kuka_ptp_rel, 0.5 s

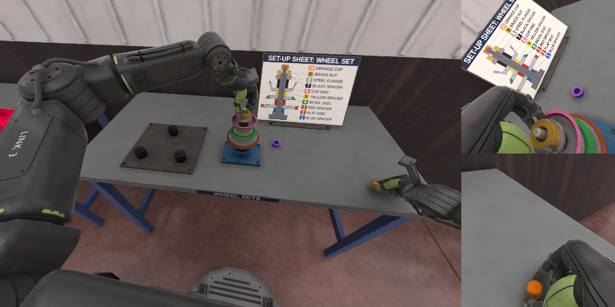R joints 57 80 -82 103 -150 43 -61, 507 -454 813, 40 30 -87, 59 -81 -1, 10, tips 16 29 123, 16 64 124, 7 44 71, -10 40 63, -21 39 56. L joints 101 28 -92 83 85 -60 23, 586 49 1016, 0 1 -100, -81 58 0, 32, tips 20 -24 124, 24 -72 125, 4 -69 125, -10 -43 56, -22 -42 51. Torso joints 375. Base. Camera 101 13 1342, 66 11 -74, 17 -99 0

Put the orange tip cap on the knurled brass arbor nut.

R: PTP_REL {A1 0.09, A2 -0.13, A3 0.03, A4 -0.05, A5 0.12, A6 0.17, A7 -0.15}
R: GRIP(29.8)
R: SET_thumb({thumb_x -1.2, thumb_y -9.0, thumb_z 1.1})
R: SET_index({index_x -0.7, index_y 7.9, index_z 1.4})
R: SET_middle({middle_x 0.0, middle_y 0.0, middle_z 2.5})
R: SET_ring({ring_x 0.0, ring_y -0.1, ring_z 1.2})
R: SET_little({little_x -0.3, little_y 0.0, little_z 1.4})
L: PTP_REL {A1 -2.26, A2 -0.37, A3 3.03, A4 -5.37, A5 9.34, A6 -0.42, A7 -20.34}
L: GRIP(16.5)
L: SET_thumb({thumb_x -2.4, thumb_y 0.1, thumb_z 0.0})
